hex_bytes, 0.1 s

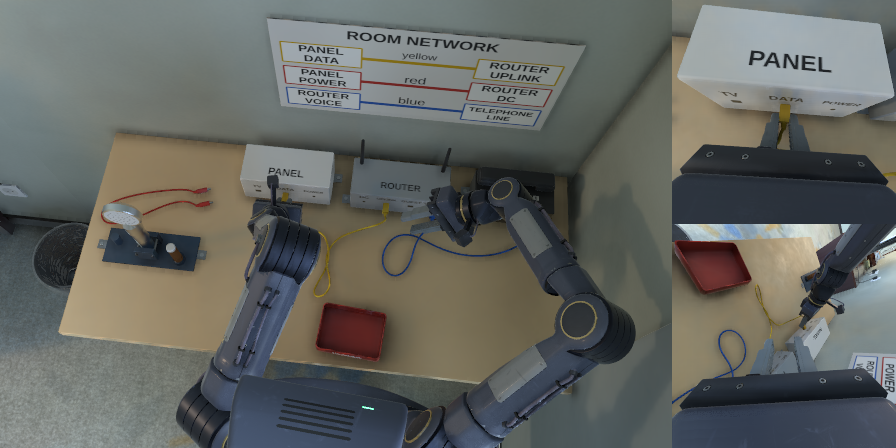R 145 1231 517, -77 63 6, -55 -72 42, 29. L -145 1423 652, 7 78 63, 99 1 -12, 14. Base. Camera 1471, -1 92 39, 100 1 0

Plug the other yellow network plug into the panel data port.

800800800800800800BD2800800800800800800BD4800800800
